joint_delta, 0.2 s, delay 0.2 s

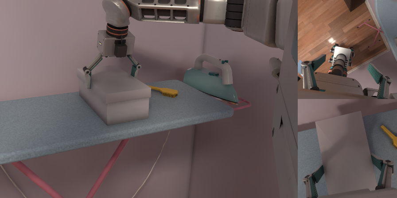R joints 83 74 -83 82 -133 96 -156, 566 -664 956, 19 -18 -97, -70 -71 0, 143. L joints 132 4 -84 90 -89 119 -129, 340 -48 1271, 0 0 -100, 0 -100 0, 144. Torso joints 310. Camera 174 248 1281, 26 -90 -35, -96 -29 4

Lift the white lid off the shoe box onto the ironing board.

R519501502501492526485494 L500501500501500500501500
